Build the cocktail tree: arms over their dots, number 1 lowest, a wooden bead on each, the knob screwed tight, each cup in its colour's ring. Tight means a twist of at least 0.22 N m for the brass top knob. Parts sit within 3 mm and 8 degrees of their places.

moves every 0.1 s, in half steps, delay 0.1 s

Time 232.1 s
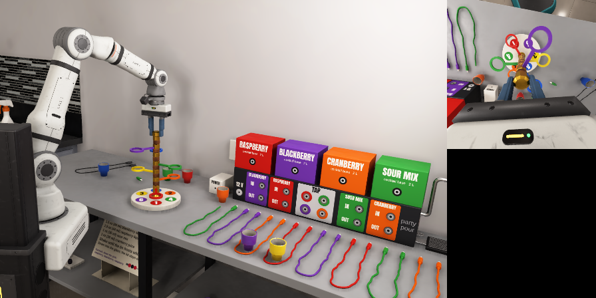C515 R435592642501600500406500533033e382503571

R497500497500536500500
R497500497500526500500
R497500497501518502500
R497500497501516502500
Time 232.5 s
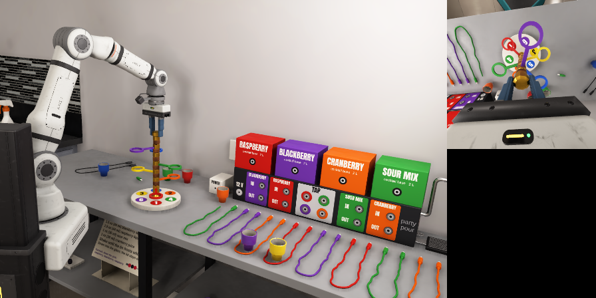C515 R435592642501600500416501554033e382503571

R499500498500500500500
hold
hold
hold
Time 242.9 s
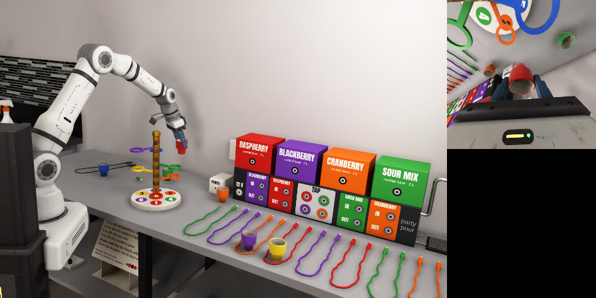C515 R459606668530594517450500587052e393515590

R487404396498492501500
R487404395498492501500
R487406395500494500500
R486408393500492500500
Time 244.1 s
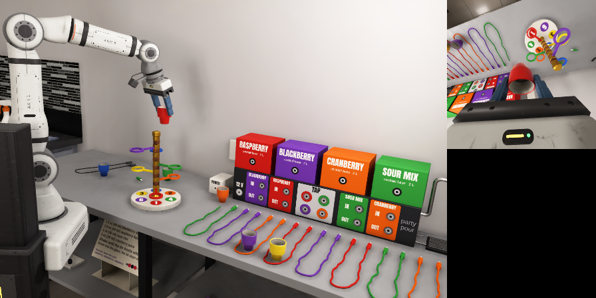C515 R449563605522594528422500563052e358496541

R478602499498448501500
R482624521498450501500
R484630533500452500500
R485634541500454500500
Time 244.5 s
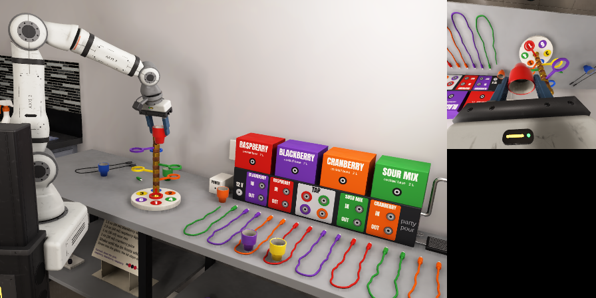C515 R445584605511594532405500532052e361496542

R485634543500456500500
R485634541500458500500
R485630541502458499500
R485620537502460499500
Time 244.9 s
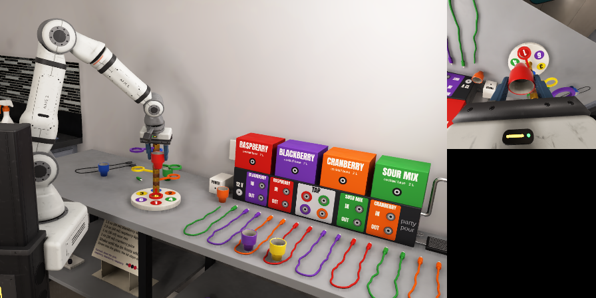C515 R442611613500594534400499502052e377498552

R488606532499466498500
R491582522499474498500
R493558515500482500500
R494534508500488500500
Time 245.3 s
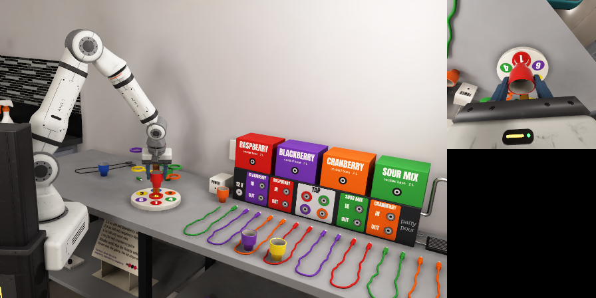C515 R439631619493594534402500480052e392504564

R497522503500492500500
R498512501
R500508500500498500500
R500502500
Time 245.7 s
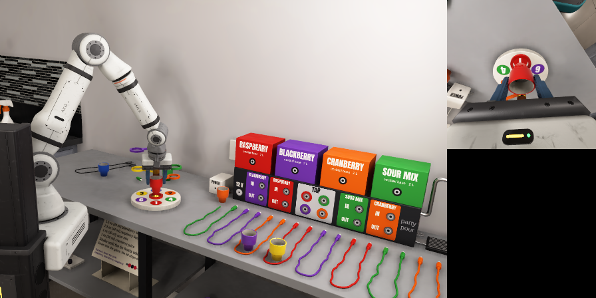C515 R439635620491594533403500475052e397507567

hold
hold
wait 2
R499506503
R498514505
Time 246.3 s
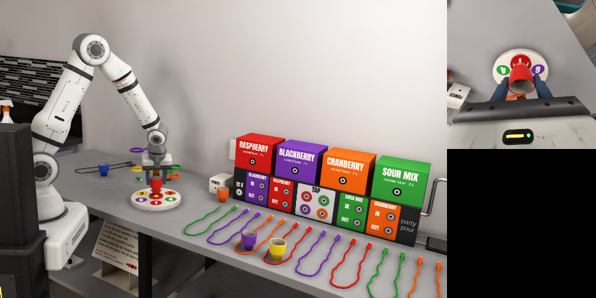C515 R439636620491594533403500475052e397507567

R499524504
R501528502
R499528498
R499526498
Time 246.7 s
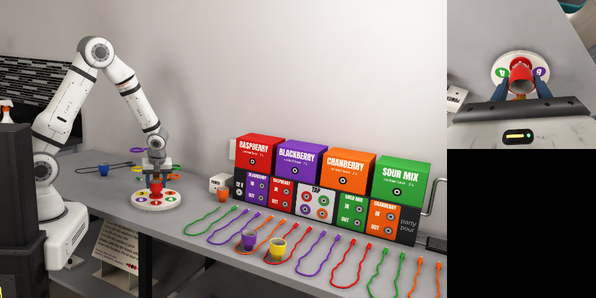C515 R439641621491594533403500475052e400509570

R500522500
R503518501
R500510500
R500506500
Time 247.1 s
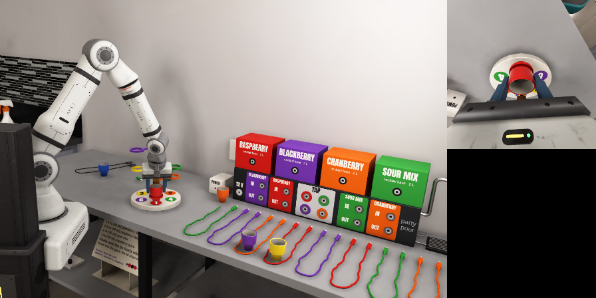C515 R439645621491594533403500475052e403511572

R500502500
hold
R500500500
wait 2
R500500500500500500516
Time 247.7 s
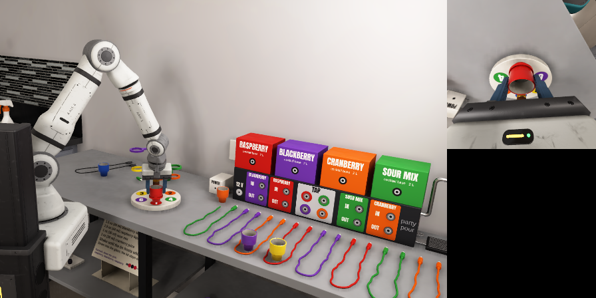C515 R439646621491594533403500475052e403512572

hold
hold
hold
hold
hold
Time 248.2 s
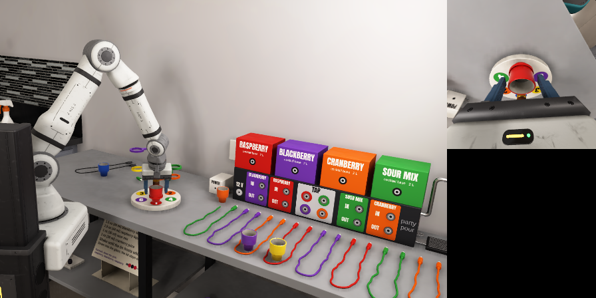C515 R439646621491594533403500475068e403512572

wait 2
R501486496
R501474491
R504464486
R507462485
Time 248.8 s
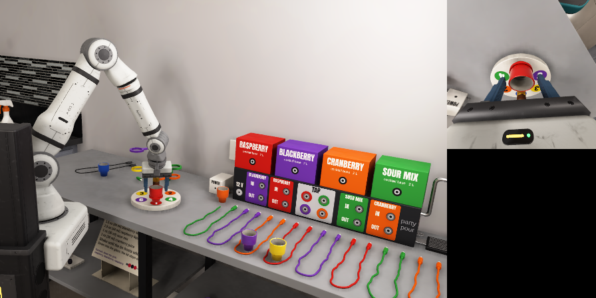C515 R439642620491594533403500475068e402510571

R523468488497502499500
R545474491493504498512
R577480490486508496500
R604482489480510496500
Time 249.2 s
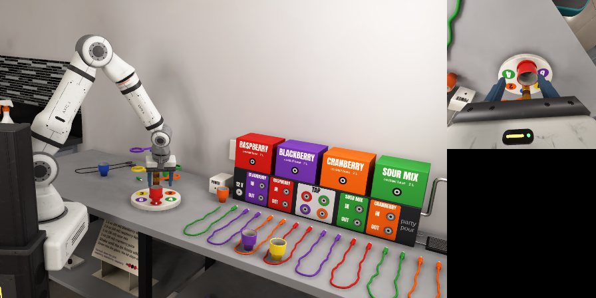C515 R445636617493595530403500477073e399508567

R625484499478514497500
R635490512480516496500
R634500538484518497500
R627508560490518497500
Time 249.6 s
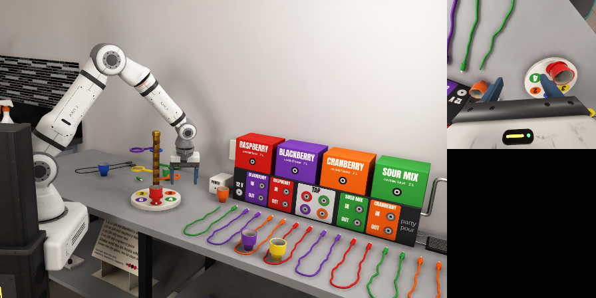C515 R470633618497599517401500486080e409514571

R615518581497520499500
R604524593502520499500
R593528597504518499500
R582528590506516498500
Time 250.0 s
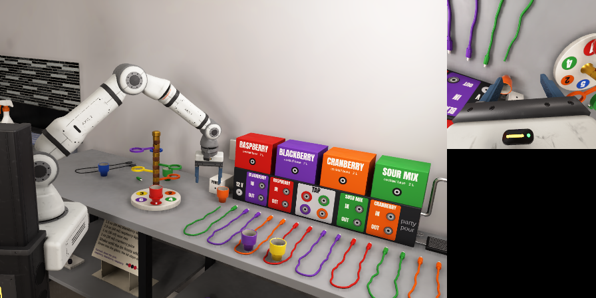C515 R493637634499599515400499500080e424530581

R563524573506512498500
R544520555504508499500
R527514535504506499500
R516510522
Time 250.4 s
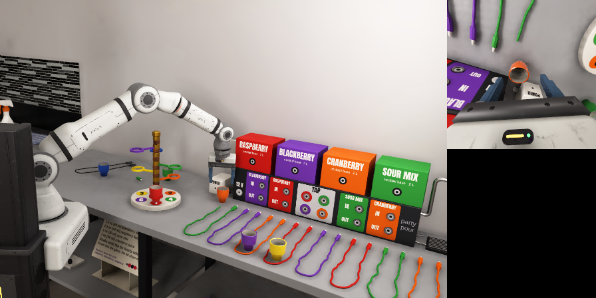C515 R505642647501599516400500508080e432546589

R510506511
R505504507
hold
hold
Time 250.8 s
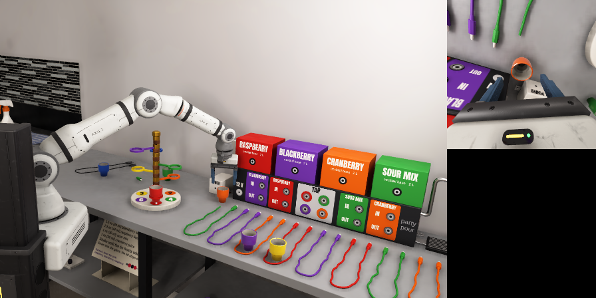C515 R507643650502598517400500509080e434550591

hold
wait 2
R499514498
R497528497501502502486
R497542497
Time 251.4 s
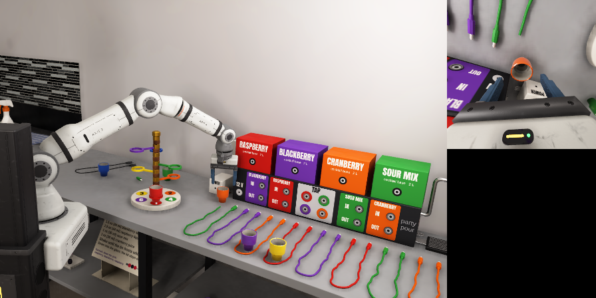C515 R507645650502598518400500509080e434551591

R499544498
R499540498
R500530500
R500518500
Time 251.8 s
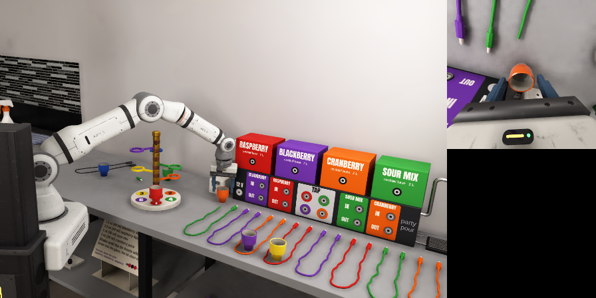C515 R506653649501598518400499510066e436554592

R500512500
hold
hold
R500498500498500501480
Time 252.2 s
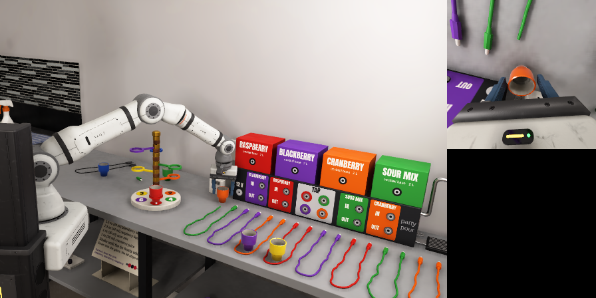C515 R506655649501598518400499510066e436556592

hold
hold
hold
hold
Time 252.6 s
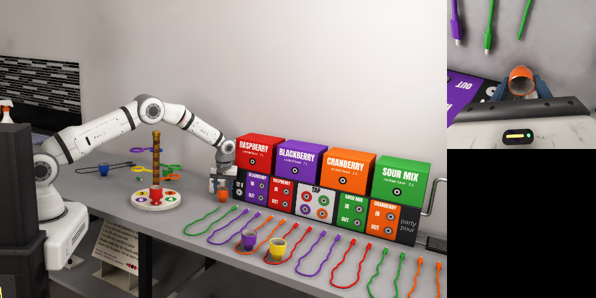C515 R506655649501599517400499510052e437556592

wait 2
R500500500501500497490
hold
R497500499500500500500
hold
R500500500
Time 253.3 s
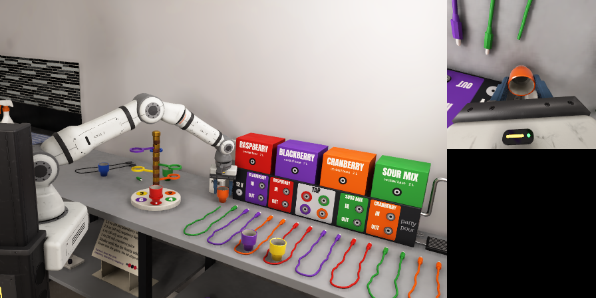C515 R506655649502598518400500510052e436556592

hold
hold
hold
R498490501
R494480502500498500500
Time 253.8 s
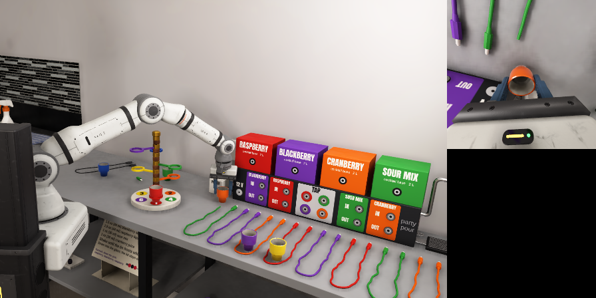C515 R506655649501598517400500510052e436556592

R477466506500494500500
R455458511500492500500
R429444522500486500500
R406436528500480500500
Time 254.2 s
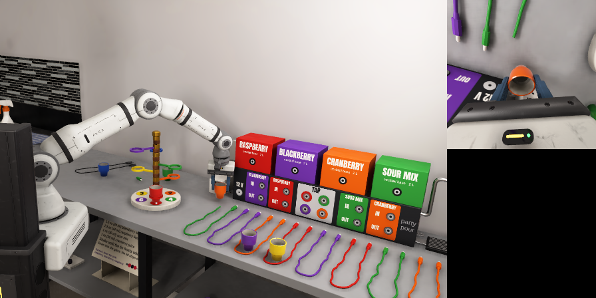C515 R502650650501598517400500507052e433550592

R392428529500468500500
R386426525500456500500
R397430514500442500500
R413438505499432503500
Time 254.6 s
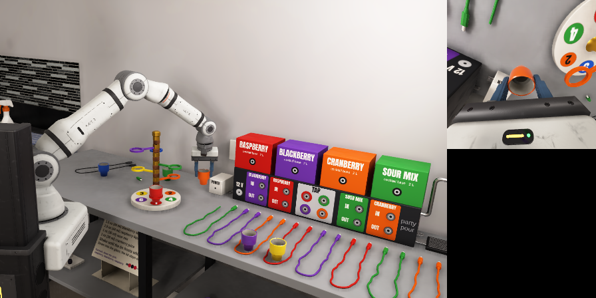C515 R482636656498598517401500486052e420534592

R431448496499426503500
R441458495500426500500
R440474493500434500500
R439488494500444500500
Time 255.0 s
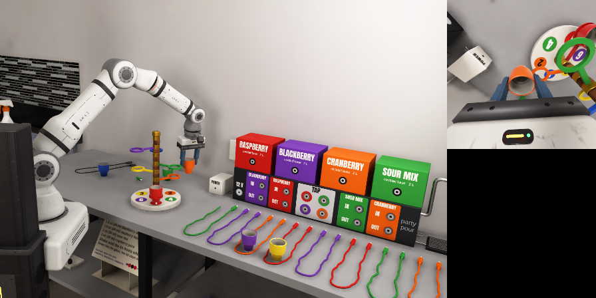C515 R466625656490598514419500441052e412526590

R442504499498460501500
R454514501500476500500
R467516503
R479514501501496502500
